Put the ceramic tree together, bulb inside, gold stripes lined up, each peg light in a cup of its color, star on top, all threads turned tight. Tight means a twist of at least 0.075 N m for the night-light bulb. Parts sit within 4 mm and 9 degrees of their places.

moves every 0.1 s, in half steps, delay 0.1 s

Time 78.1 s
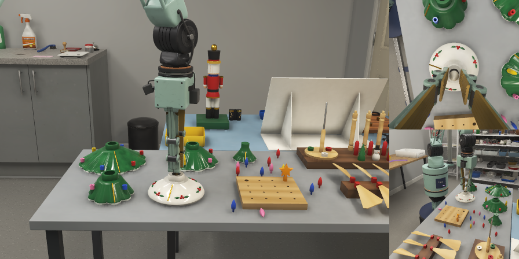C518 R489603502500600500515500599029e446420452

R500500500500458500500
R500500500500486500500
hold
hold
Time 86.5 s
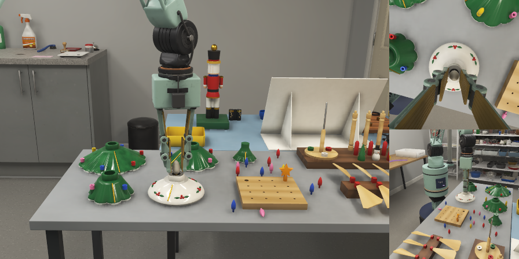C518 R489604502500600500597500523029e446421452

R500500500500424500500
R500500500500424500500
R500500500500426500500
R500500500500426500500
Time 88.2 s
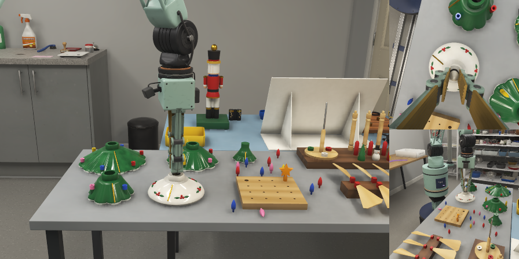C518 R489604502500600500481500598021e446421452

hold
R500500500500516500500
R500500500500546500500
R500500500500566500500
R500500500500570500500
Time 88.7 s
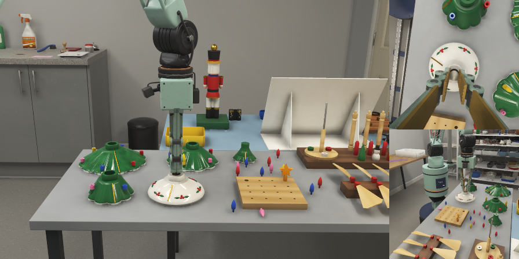C518 R489604502500600500498500600020e446421452

R500500500500570500500
R500500500500568500500
R500500500500570500500
R500500500500570500500
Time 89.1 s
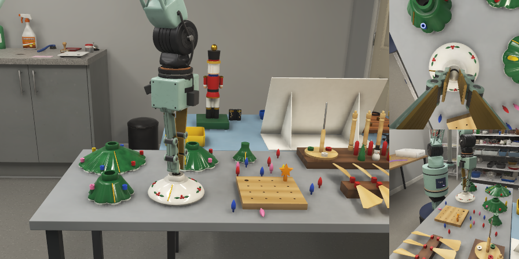C518 R489604502500600500550500586020e446421452

R500500500500570500500
R500500500500570500500
R500500500500570500500
R500500500500570500500
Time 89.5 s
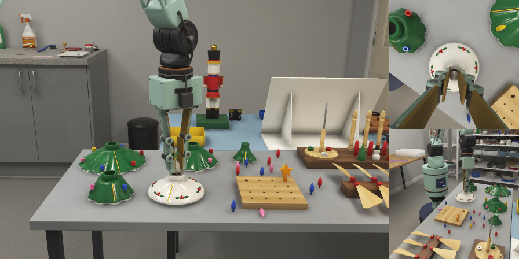C518 R489604502500600500588500547020e446421452

R500502500500570500500
R500502500500570500500
R500502500500570500500
R500504500500568500500
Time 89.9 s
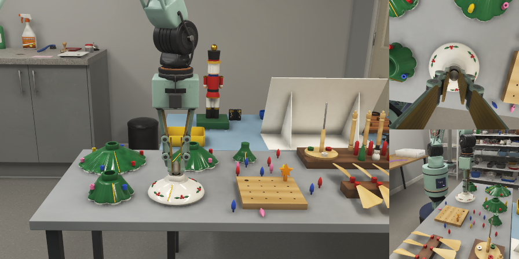C518 R489604502500600500600500494020e447421452

R500504500500570500500
R500504500500570500500
R500504500500568500500
R500506500500564500500
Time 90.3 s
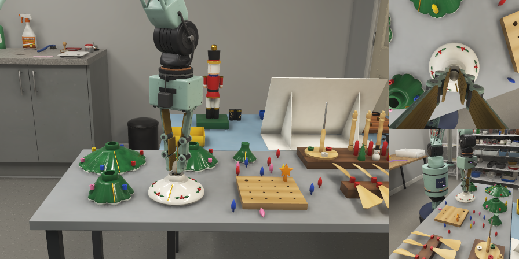C518 R489604502500600500582500443020e447421452

R500506500500562500500
R500506500500562500500
R498506499500562500500
R498506499501564498500
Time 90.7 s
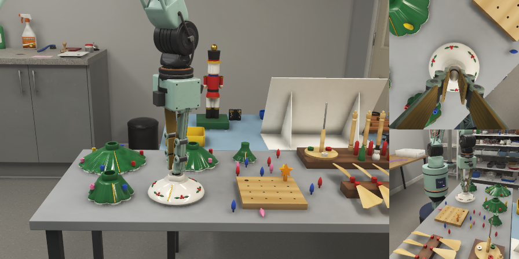C518 R489604502500600500547500412021e447421452

R500506500500562500500
R500504500500562500500
R500504500500564500500
R500504500500564500500
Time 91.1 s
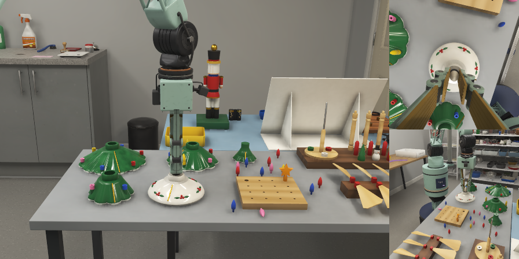C518 R489604502500600500500500400021e447421452

R500504500500548500500
R500504500500522500500
hold
hold
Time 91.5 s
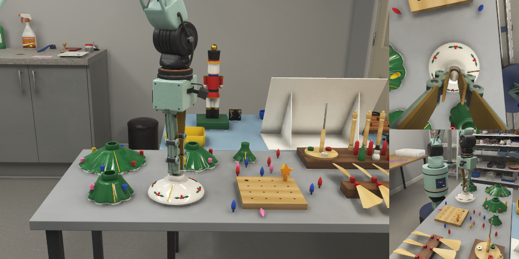C518 R489605502500600500467500406020e447421453

R500504500500502500512
hold
R500504500500500500500
hold
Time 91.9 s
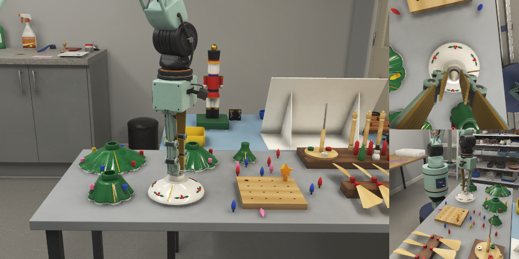C518 R489605502500600500466500406032e447421453

R500496500
R500476500
R496456505500500500532
R471450529500504500500
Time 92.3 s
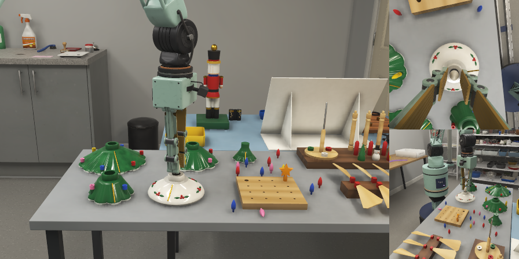C518 R489602502500600500467500406035e446420452

R445460558500510500500
R427476576498512499500
R422492581499512502500
R421504585501514503500
